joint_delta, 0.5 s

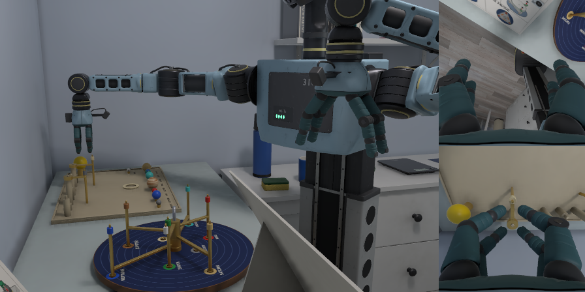R joints 72 86 -70 48 88 -90 -98, 345 -715 143, 0 0 -100, 50 87 1, 15, tips 19 -15 131, 19 16 131, -19 16 131, -19 -15 131. L joints 114 69 -85 120 -68 109 -35, 371 261 307, 0 0 -100, 0 -100 0, 112, tips 19 66 131, 19 -66 131, -19 -66 131, -19 66 131. Torso joints 721. Base. Camera 1007 615 448, -69 -70 -21, -71 70 0

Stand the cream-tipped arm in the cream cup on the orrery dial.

R427484470478561583491501t500500500i500500500m500499500r500500500 B500500500
